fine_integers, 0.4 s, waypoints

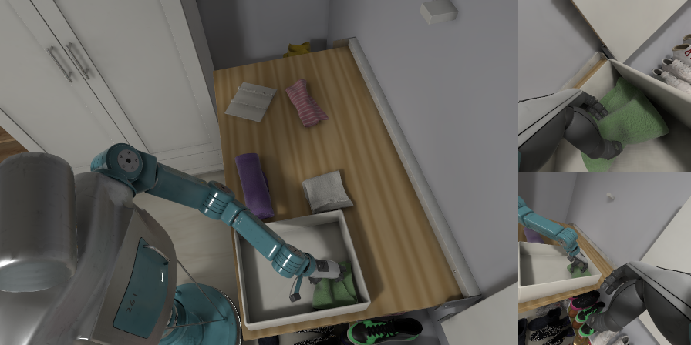R 508 -190 1032, -11 30 -95, 63 75 17, 51, tips 15 14 124, 21 79 125, 4 80 125. L 574 139 814, 1 1 -100, -96 -27 -1, 53, tips 15 -15 124, 21 -82 125, 4 -83 125. Base. Camera 523 -174 1915, -15 52 -84, 99 12 -11
50795,-19000,103220,-9625,-27459,-3747,5054,1498,1418,12438,2131,7943,12548,411,8002,12530,57386,13895,81354,-24922,18926,-75,5292,1548,-1450,12433,2099,-8159,12548,418,-8326,12500,0,0,0

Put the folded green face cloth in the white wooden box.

50800,-19028,103248,-9763,-27417,-3815,4965,1499,1431,12438,2134,7923,12546,406,8047,12494,57336,14037,81373,-25207,19142,279,5840,1546,-995,12433,2100,-8406,12548,417,-8403,12504,-11,38,2
